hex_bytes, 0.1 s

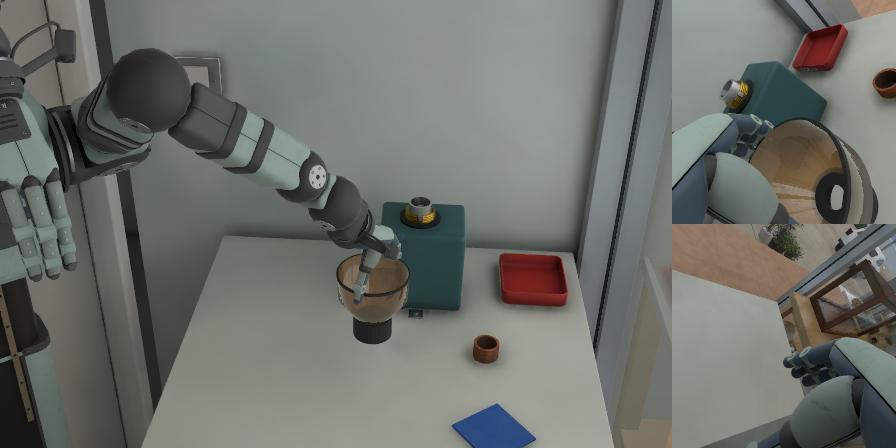R -251 408 643, 0 100 0, 54 0 -84, 81, tips 13 -10 103, 18 89 104, 3 90 105, -11 90 102. L 52 768 1081, 0 100 0, -49 0 -87, 81, tips 13 17 99, 18 -96 100, 3 -95 103, -11 -93 100. Base. Camera 932, 0 53 85, 100 1 0

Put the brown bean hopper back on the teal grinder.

8008008008008008000008008008008008008008008008008008008007F57C26B5801802786000800800800800800800800800800800800800800800800
